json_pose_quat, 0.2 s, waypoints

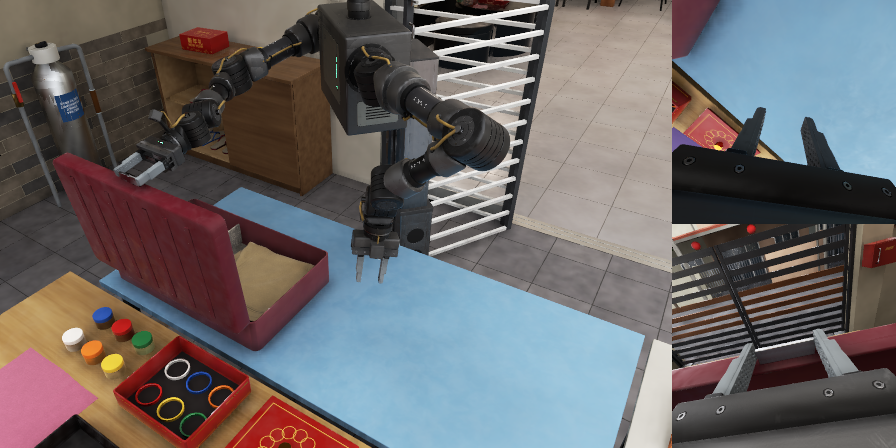R 688 306 480, 73 66 -16, 67 -74 0, 70. L 159 502 210, 17 14 -98, -97 19 -14, 45. Base. Camera 445 1483 1104, -17 -80 -58, -97 22 -3
{"right": {"position": [0.688, 0.306, 0.480], "rotation": [0.233, -0.710, -0.272, -0.607], "gripper": 0.070}, "left": {"position": [0.159, 0.502, 0.210], "rotation": [0.109, -0.638, 0.763, -0.001], "gripper": 0.045}, "base": [0.000, 0.000, 0.000]}

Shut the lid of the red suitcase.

{"right": {"position": [0.674, 0.293, 0.482], "rotation": [0.232, -0.710, -0.273, -0.607], "gripper": 0.064}, "left": {"position": [0.158, 0.502, 0.210]}}
